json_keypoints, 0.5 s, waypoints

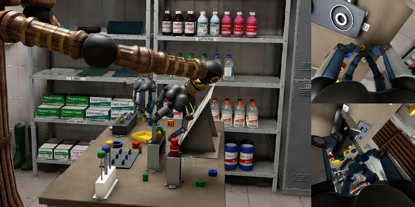R 652 -32 198, -70 22 -68, -66 16 73, 46, tips 0 -91 179, 23 6 182, 0 -26 113, -22 2 181. L 489 674 70, 0 0 -100, -92 39 0, 28, tips 0 24 179, 24 0 179, 0 -24 178, -24 0 178. Base. Camera 872 -1638 601, -14 97 -21, 99 14 1
{"right": {"points": [735.3, -58.6, 279.5, 673.3, -37.6, 173.7, 629.7, -27.2, 221.6], "thumb": [0.0, -90.8, 179.0], "index": [22.6, 5.9, 181.7], "middle": [0.0, -25.6, 113.2], "ring": [-22.3, 2.3, 180.6]}, "left": {"points": [489.4, 674.1, 189.7, 466.7, 683.8, 69.8, 511.2, 665.1, 69.7], "thumb": [0.0, 24.0, 179.0], "index": [24.1, 0.0, 178.7], "middle": [0.0, -23.9, 178.5], "ring": [-24.2, 0.0, 178.4]}, "base": [0.0, 0.0, 0.000]}

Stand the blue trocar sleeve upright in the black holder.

{"right": {"points": [734.8, -57.4, 288.2, 673.2, -36.7, 182.1, 629.3, -26.2, 230.0], "thumb": [0.0, -90.7, 179.0], "index": [10.9, 1.5, 176.5], "middle": [0.0, -25.5, 113.6], "ring": [-10.2, -0.1, 175.3]}, "left": {"points": [489.8, 674.1, 189.5, 467.1, 683.8, 69.6, 511.7, 665.0, 69.4], "thumb": [0.0, 23.9, 179.0], "index": [24.7, 0.0, 179.1], "middle": [0.0, -24.2, 178.7], "ring": [-24.5, 0.0, 178.6]}}
